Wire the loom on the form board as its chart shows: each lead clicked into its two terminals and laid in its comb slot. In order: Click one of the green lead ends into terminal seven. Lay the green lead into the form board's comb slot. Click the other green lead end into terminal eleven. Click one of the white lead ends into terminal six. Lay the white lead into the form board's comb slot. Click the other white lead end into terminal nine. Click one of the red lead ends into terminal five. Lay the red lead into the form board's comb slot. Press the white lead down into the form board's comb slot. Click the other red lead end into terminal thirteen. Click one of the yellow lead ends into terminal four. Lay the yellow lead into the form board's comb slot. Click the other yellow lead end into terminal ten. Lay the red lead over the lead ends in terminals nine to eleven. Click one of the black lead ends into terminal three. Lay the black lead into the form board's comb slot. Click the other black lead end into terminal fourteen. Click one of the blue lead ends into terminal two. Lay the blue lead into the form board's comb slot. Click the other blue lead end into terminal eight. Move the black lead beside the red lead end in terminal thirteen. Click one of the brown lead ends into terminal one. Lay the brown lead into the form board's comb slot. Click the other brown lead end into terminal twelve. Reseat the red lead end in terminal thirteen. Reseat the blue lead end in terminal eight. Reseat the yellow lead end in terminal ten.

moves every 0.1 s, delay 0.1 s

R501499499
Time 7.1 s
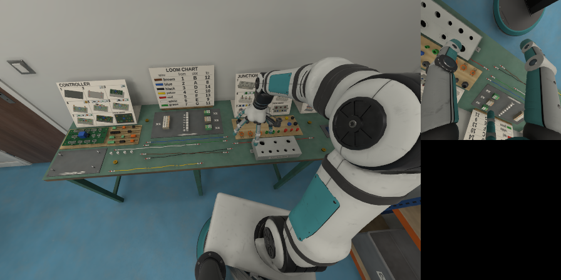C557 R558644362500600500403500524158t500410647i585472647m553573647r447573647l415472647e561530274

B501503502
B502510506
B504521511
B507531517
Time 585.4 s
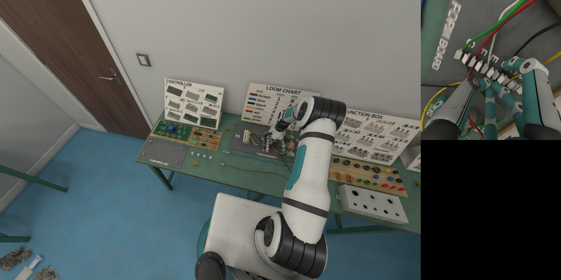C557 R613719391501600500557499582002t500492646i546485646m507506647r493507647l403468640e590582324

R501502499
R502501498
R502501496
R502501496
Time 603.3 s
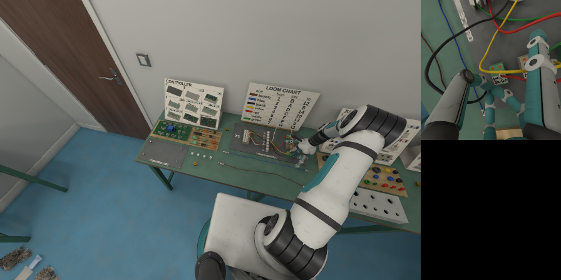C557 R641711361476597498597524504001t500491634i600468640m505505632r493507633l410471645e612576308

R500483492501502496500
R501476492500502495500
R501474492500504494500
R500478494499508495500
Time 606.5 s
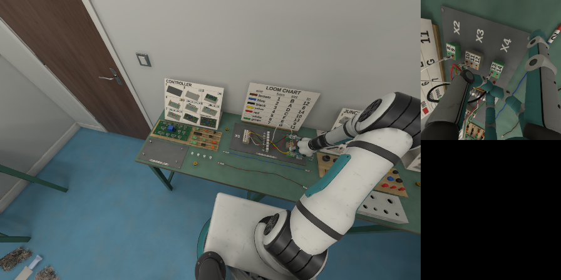C557 R639705365492594532421514441000t500492634i600468640m504504631r493508634l411471645e607561301

R497513502
R499507501
hold
R500499499
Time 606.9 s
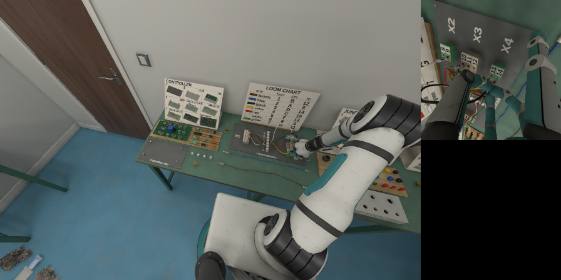C557 R639708366493594532421514441000t500492634i600468640m504504631r493508634l411471645e608563303

hold
hold
R498501500
R496504500
R495504500
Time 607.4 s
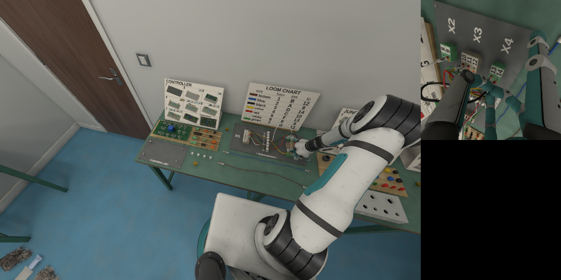C557 R638709366493594533421514441000t500492634i600468640m504504631r493508634l411471645e608564303

R496503500
R497502500
R498502499
R499502499
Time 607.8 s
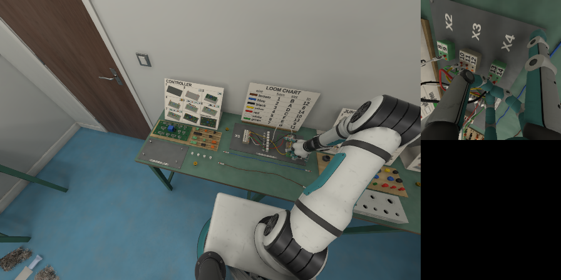C557 R637710367493594533421514441000t500492634i600468640m504504631r493508634l411471645e608565304

R500502498
R501501497
R501501496
R501501495
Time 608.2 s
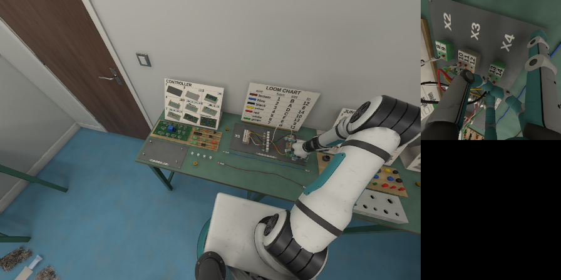C557 R637711366493594533421514441000t500492634i600468640m505504631r493508634l411471645e608565304

R501500495
R501500495
R501500495
hold
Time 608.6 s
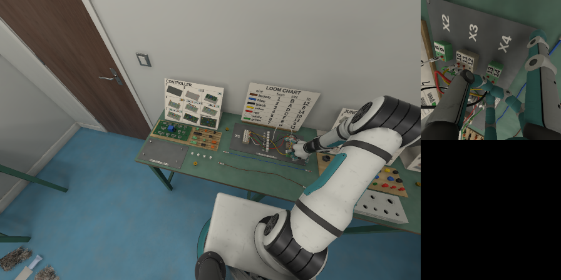C557 R637711365493594533421514441000t500492634i600468640m504504631r493508634l411471645e609565303

hold
hold
Rt500514487m493493492r510488488
Rt500515486m493492492r511487487
R499502499
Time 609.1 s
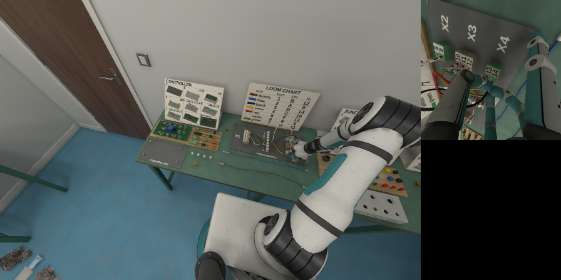C557 R638711364493594533421514441000t500492634i600468640m504504631r493508634l411471645e609565303

R499504499m493492491
R499505499
R500505499
R500506499
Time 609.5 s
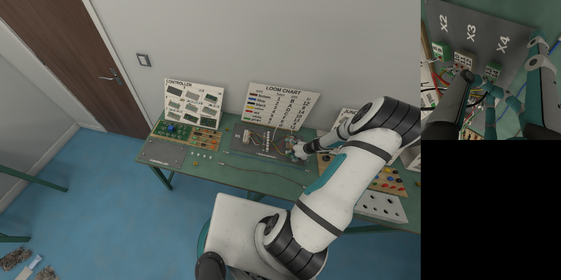C557 R638712365493594533421514441000t500492634i600468640m504504630r493508634l411471645e609565304

R499506499
hold
hold
R499502498
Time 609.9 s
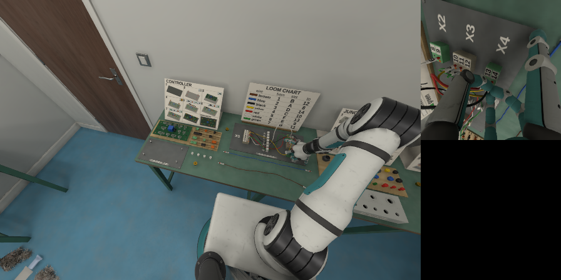C557 R638713365493594533421514441000t500492634i600468640m504504630r493508634l411471645e609566304

hold
R500502498
hold
hold
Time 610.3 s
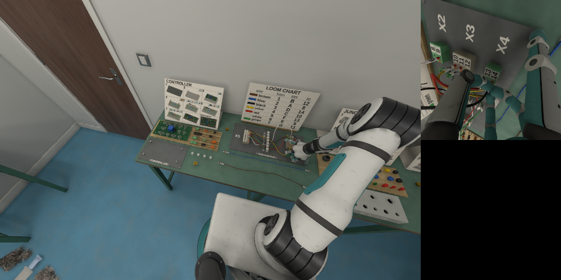C557 R638713365493594533421514441000t500492634i600468640m504504630r493508634l411471645e609566304

R499502499
hold
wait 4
R499500499
R499498498
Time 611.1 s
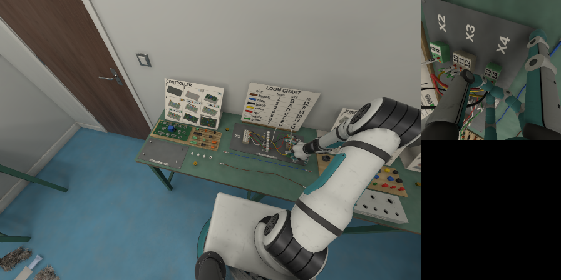C557 R638713365493594533421514441000t500492634i600468640m504504630r493508634l411471645e609566304

R500496498
hold
hold
hold
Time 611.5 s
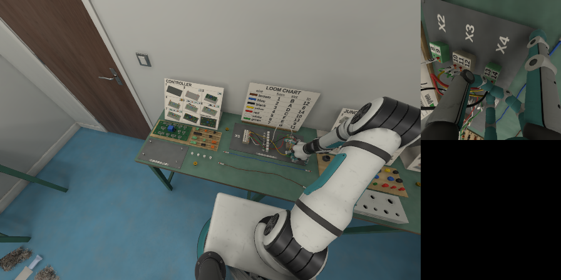C557 R637713364492594533421514441000t500492634i600468640m504504631r493508634l410471645e609566304

Rt500510490i503499498m495496495r508491490l494498497
Rt500499495i509497493m501504499r502499495l487496492
Rt500492499m505509502r497505498l480493486
Rt500491500m505510503l484495488
R499499499t500492502i504499496r497504500l489496491
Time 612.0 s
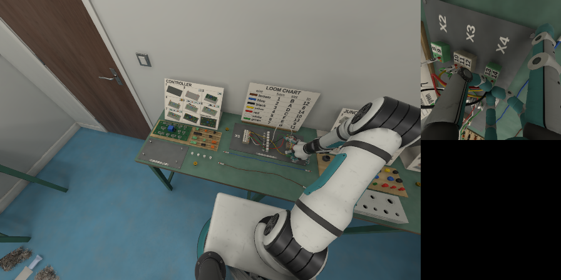C557 R638712364493594533421514441012t500486632i608465634m508510632r492512632l393465634e609565304

Rt500497501i504499496l494498495
Rm501501500
Ri505498495
R500495499
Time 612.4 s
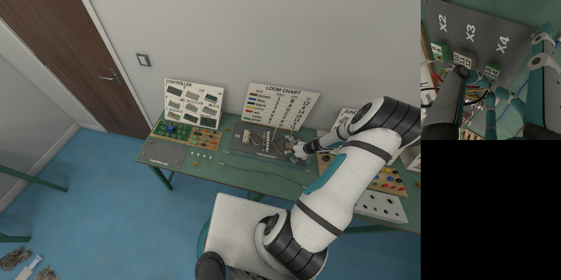C557 R637712364493594533421514441018t500482633i608465634m510514633r490514632l387463629e609565304

R500490499
R499485499
R499484499i502499498
R500488499
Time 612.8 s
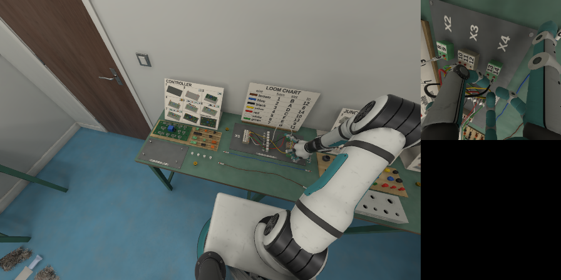C557 R638706364493594533421514441018t500483633i608464633m510514633r490514632l387463629e607562302

hold
Ri504499496
hold
Ri503500498
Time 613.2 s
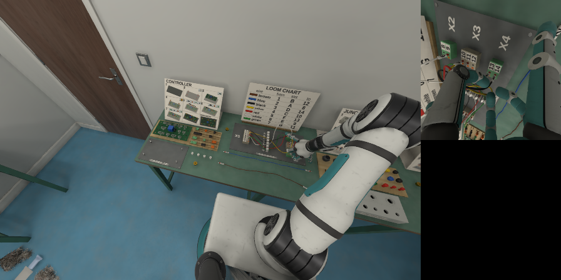C557 R638706364493594533421514441018t500483633i608465633m510514633r490514632l387463629e607561301

hold
Ri504499496
hold
R501495498
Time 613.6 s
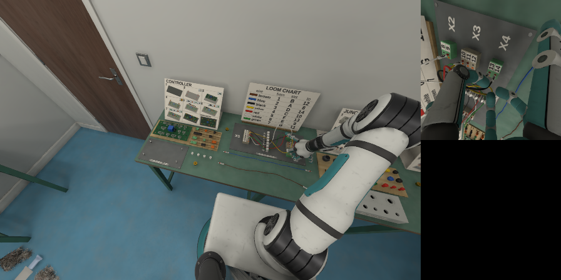C557 R638706364493594533421514441018t500483633i611464630m510514633r490514632l387463629e607561301

R502489496
R502484495499497499500
R502482495497493499500
R502478497494484498500
